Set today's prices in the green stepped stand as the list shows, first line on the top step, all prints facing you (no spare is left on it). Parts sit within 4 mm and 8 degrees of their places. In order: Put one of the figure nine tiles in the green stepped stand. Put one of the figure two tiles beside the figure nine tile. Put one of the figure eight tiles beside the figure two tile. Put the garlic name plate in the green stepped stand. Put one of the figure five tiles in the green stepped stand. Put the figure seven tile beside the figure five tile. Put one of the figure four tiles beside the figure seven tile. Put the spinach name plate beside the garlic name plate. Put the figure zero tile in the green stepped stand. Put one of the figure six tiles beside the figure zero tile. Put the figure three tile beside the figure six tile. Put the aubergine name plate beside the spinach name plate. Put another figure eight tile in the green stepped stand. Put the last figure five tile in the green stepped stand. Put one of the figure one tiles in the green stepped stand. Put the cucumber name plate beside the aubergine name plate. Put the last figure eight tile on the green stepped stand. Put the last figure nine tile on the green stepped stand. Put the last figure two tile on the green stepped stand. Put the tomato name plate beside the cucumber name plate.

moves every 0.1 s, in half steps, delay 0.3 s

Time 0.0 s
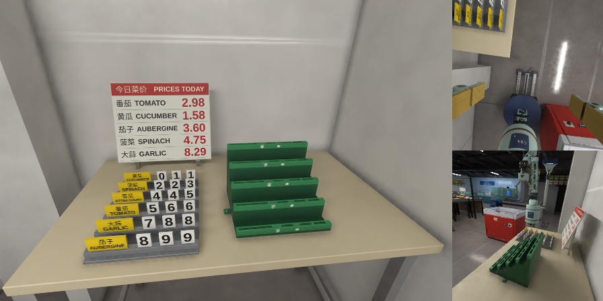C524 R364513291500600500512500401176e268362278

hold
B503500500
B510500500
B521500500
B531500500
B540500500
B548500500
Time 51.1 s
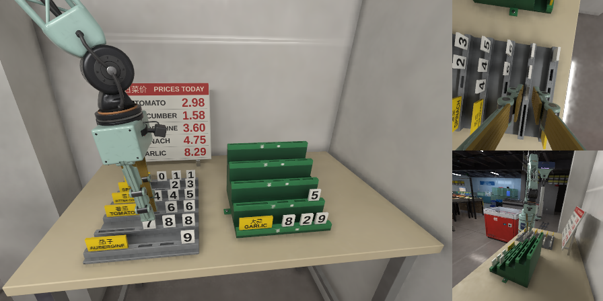C524 R448597363509600501512500401022e380417326

hold
hold
R500502500500500500478
hold
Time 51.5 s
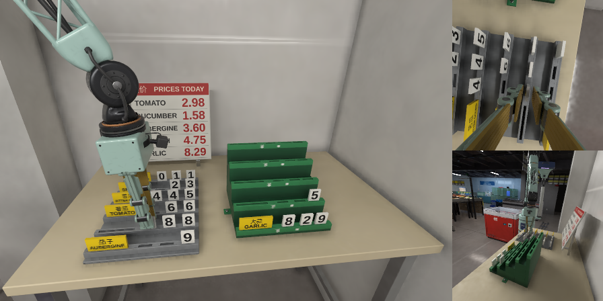C524 R448601363507600501512500401022e384420328

hold
hold
hold
hold
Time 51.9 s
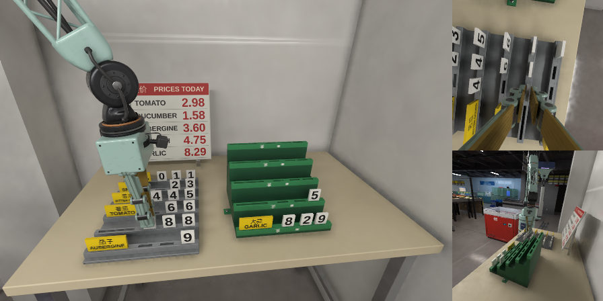C524 R448601363507600501512500401006e384420328

R500498500
R502484499
R503464501
R503438501
R504418500
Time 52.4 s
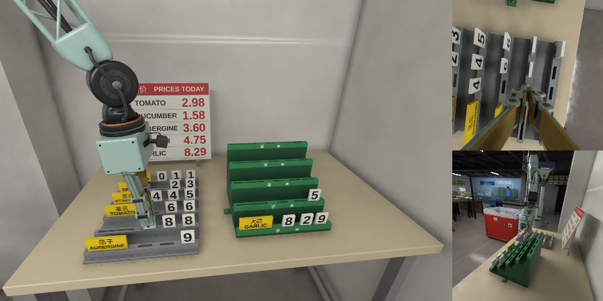C524 R448601363507600501512500401005e384420328

R523412504
R550422509
R578452514
R597480517
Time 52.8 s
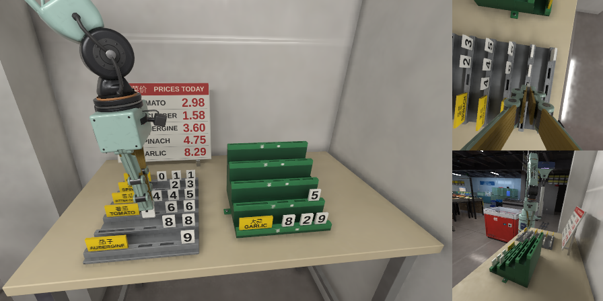C524 R449586363508600501512500401005e376414323

R606500519
R608502518
R606502519
R606504519
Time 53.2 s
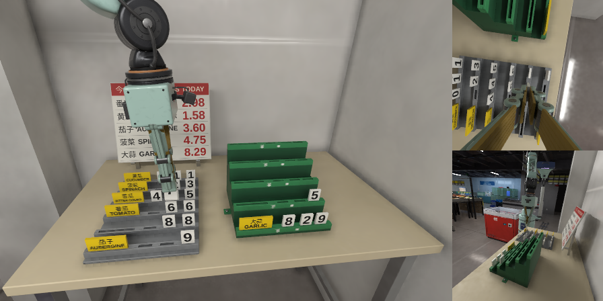C524 R467576366505600500512500401005e380416322

R605504517
R605504517
R606504519
R606506519
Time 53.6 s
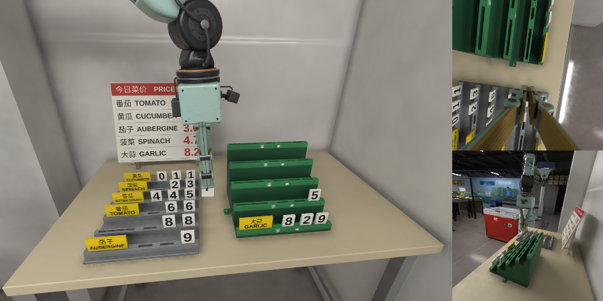C524 R490576370505600500512499401005e395426326

R606506519
R606504519
R606504519
R606506519
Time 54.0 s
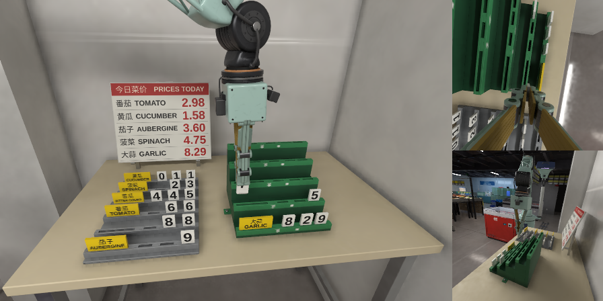C524 R513576374505600500512499401005e410440329

R605510517
R603514516
R584526515
R561538512
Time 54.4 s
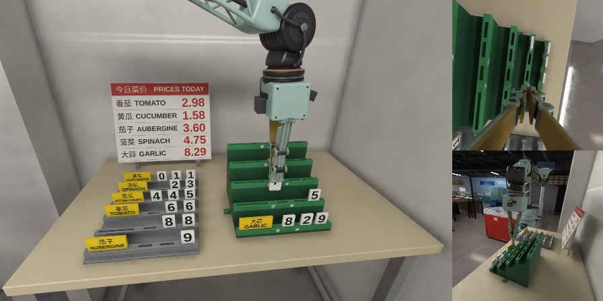C524 R536576378505600500512500401005e425458333

R536538507
R515532503
R504518500
hold
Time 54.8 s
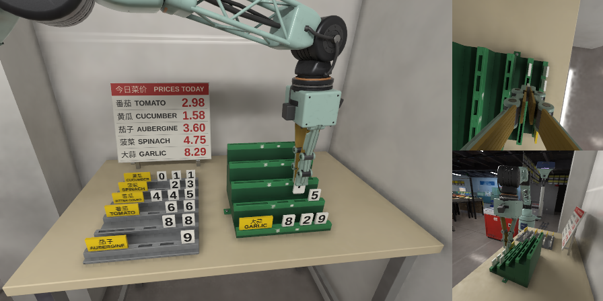C524 R552581381505600500512500401005e438479336

hold
hold
R501502502
R499506503
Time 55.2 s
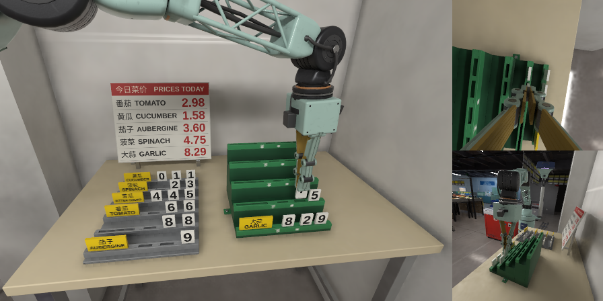C524 R553585381507600501512500401005e439481336

R499510503
R500510500
R500510500
R500510500
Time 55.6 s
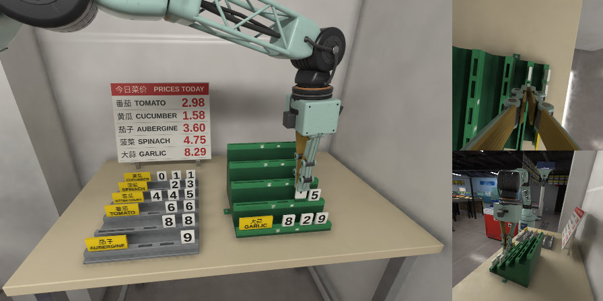C524 R552586381507600501512500401005e439481336

R500512500
R500512500
R500512500
R500512500
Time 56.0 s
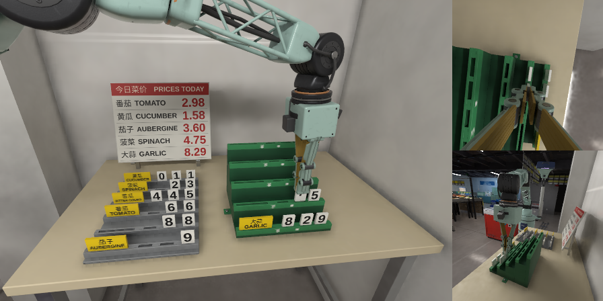C524 R553588381507600501512500401005e439482337

R500512500
R500508500
R500504500499500498516
hold
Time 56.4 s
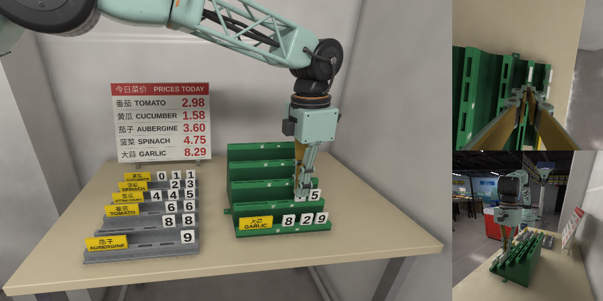C524 R553590381507600501512500401005e440482337

hold
hold
hold
hold
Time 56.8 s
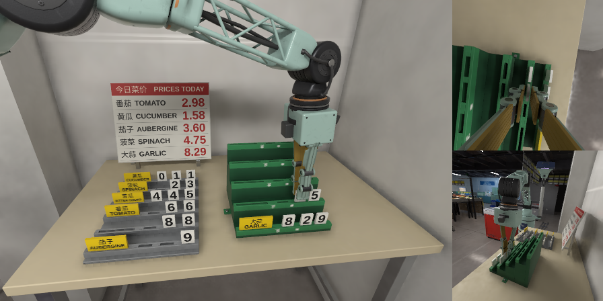C524 R553591381508600500512499401021e440482337

R496480500
R488460500
R459448500
R428456501
R402470501
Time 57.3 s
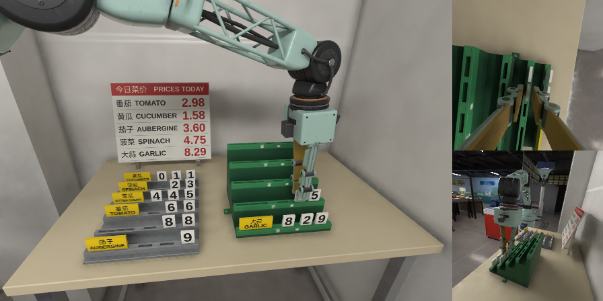C524 R552590381507600500512499401022e439481337

R393488500501500502500
R389498498
R387496499
R388498500
